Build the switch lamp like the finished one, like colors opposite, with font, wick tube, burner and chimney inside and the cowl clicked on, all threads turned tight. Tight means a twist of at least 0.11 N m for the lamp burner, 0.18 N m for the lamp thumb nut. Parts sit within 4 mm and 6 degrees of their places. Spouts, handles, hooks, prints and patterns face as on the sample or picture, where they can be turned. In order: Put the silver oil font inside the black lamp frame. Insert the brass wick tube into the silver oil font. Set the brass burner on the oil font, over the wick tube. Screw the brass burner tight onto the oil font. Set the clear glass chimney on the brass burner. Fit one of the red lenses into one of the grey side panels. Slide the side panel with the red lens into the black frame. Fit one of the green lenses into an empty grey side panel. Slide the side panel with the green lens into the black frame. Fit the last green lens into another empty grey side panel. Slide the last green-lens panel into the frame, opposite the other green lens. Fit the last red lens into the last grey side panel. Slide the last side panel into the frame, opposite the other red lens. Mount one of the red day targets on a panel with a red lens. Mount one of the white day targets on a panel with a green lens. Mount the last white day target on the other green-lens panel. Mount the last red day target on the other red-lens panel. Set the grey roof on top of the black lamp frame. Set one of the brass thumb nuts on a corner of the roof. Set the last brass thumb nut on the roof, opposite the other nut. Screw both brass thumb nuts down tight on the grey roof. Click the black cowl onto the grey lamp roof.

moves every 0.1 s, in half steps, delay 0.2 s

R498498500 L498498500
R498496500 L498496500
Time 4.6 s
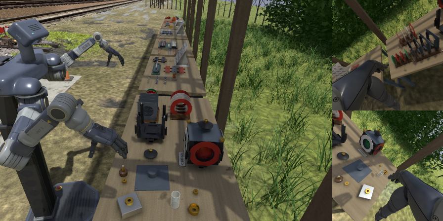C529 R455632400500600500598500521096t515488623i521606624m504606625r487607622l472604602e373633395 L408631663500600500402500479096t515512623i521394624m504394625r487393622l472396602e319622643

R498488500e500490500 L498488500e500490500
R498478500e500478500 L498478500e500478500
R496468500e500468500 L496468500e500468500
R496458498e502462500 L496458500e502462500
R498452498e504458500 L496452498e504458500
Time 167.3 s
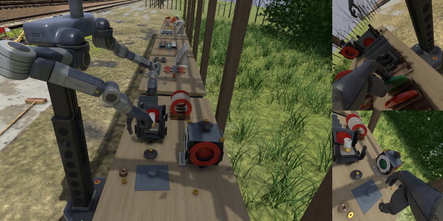C529 R478637447500600499588500547058t515510624i524583625m506583625r490540566l479539559e393550403 L479687644500600497502503600001t515463624i523447625m506447625r490460563l479461558e422599647

L498492500r500500497l500500498
hold
Lr500499497l500500498
L498494500
L498476500
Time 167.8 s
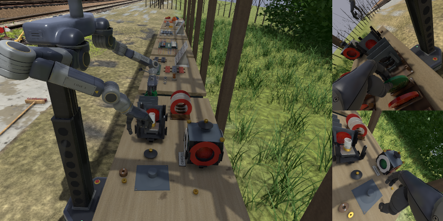C529 R478637446500600499588500547058t515510624i524583625m506583625r490540566l479539559e393550403 L478683644500600497502503600001t515463623i523447625m506447626r490460559l479461554e421596648

L498452498t510449461r500499499l500499499
L498432488e478462518
L497422470e472458517
L495426446t509449461r499499499l500499499e468464513
L495434426e470472509
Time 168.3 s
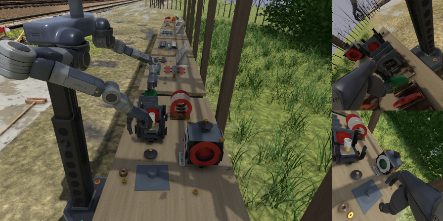C529 R478637447500600499588500547058t515510624i524583625m506583625r490540566l479539559e393550403 L479674643500600497502503600001t515463623i523447625m506447626r490459557l479460552e418591651

L496442418e476474508
L496448424r500498499l500499499e484476506
L495470440e492490502
L497494458e498500500
L498520476e504512498
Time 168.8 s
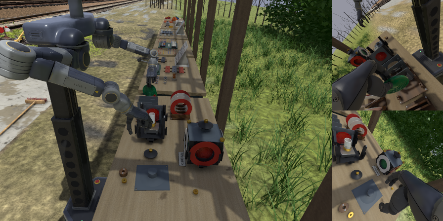C529 R478637446500600499588500547058t515510624i524583625m506583625r490540566l479539559e393550403 L478656625500600498502502600001t515463623i523447625m506447626r490458556l478459551e410583654

L498532492e506518496
L498522500
L498506500
hold
hold
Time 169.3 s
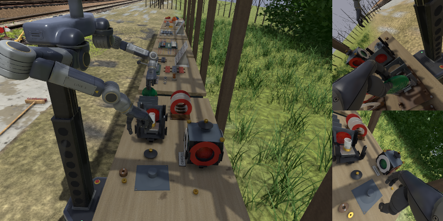C529 R478637447500600499588500547058t515510624i524583625m506583625r490540566l479539559e393550403 L478660619500600497502503600001t515463623i523447625m506447626r490457555l478458550e411585653

L498502496496500500500
L498506494494500500500
L498508496494502500500
L496506496494502500500
L498502496496502498500
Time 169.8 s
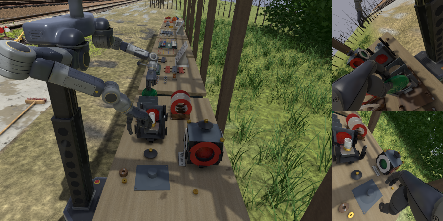C529 R478637446500600499588500547058t515510624i524583625m506583625r490540566l479539559e393550403 L478661618500600494502506600001t515463623i523447625m506447626r490457555l478458550e411587653

hold
L498498500500500500500
hold
L498500500
L498504502
L496508502
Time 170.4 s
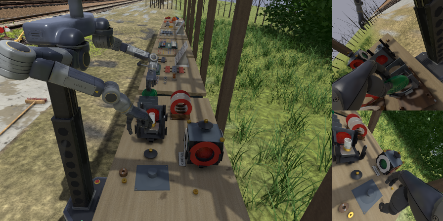C529 R478637446500600499588500547058t515510624i524583625m506583625r490540566l479539559e393550403 L478662617500600492504508600001t515463623i523447625m506447626r490457555l478458550e411588652

L496510500
L498510500
L498510500
L498510498
L498508498
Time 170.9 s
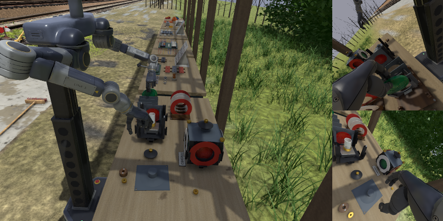C529 R478637446500600499588500547058t515510624i524583625m506583625r490540566l479539559e393550403 L478664618500600492504508600001t515463623i523447625m506447626r490457555l478458550e411590652

hold
hold
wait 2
L498510500500502500500
L498522500e512506498
L498524496t508449462m497530477
